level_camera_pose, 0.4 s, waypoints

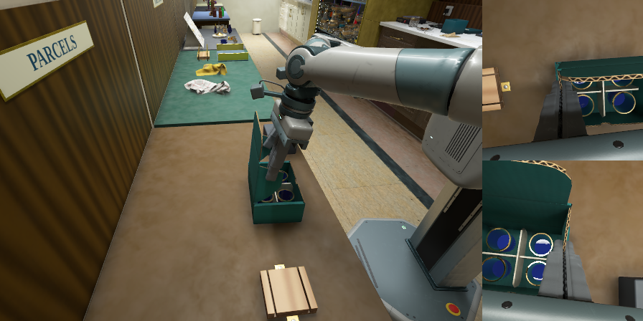R 79 402 626, -48 88 -2, -3 0 100, 2. L 71 389 465, -21 98 -2, -13 0 99, 2. Base. Camera 1338, 0 60 80, 100 0 0
R520600407452588498497500600002 L518597366479598498487500599002 B500500500

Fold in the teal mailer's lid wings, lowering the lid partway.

R526606407426567497497502600000 L526602367448585495487499599000
